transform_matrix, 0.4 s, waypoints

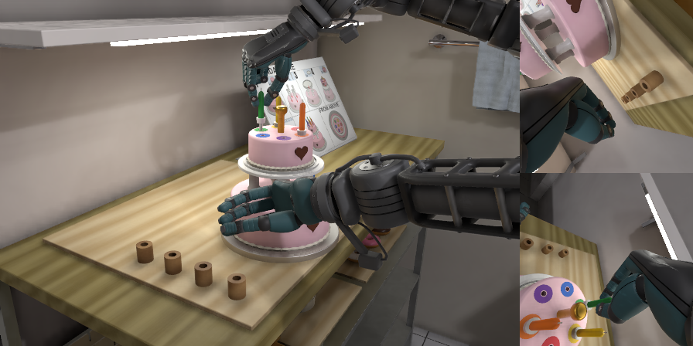R 623 -44 1129, 16 -34 -93, 95 32 5, 0, tips 16 34 124, 17 54 126, 6 45 63, -10 43 56. L 656 197 994, 96 17 -23, -12 96 25, 0, tips 14 -42 124, 21 -52 126, 4 -51 125, -13 -51 122. Base. Camera 596 780 1288, 3 -94 -34, -100 -3 0
right matrix: -0.284 0.946 0.160 0.623 0.885 0.322 -0.337 -0.044 -0.370 0.046 -0.928 1.129; gripper: 0.000; thumb: 0.016 0.034 0.124; index: 0.017 0.054 0.126; middle: 0.006 0.045 0.063; ring: -0.010 0.043 0.056
left matrix: -0.264 -0.115 0.958 0.656 0.209 0.962 0.174 0.197 -0.942 0.246 -0.230 0.994; gripper: 0.000; thumb: 0.014 -0.042 0.124; index: 0.021 -0.052 0.126; middle: 0.004 -0.051 0.125; ring: -0.013 -0.051 0.122
base: 0.000 0.000 0.000

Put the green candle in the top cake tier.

right matrix: -0.284 0.946 0.159 0.623 0.885 0.322 -0.337 -0.044 -0.370 0.045 -0.928 1.117; thumb: 0.018 0.046 0.121; index: 0.018 0.043 0.122
left matrix: -0.266 -0.119 0.957 0.656 0.206 0.962 0.177 0.196 -0.942 0.244 -0.231 0.993; thumb: 0.014 -0.045 0.123; index: 0.022 -0.049 0.125
base: 0.001 0.000 0.000
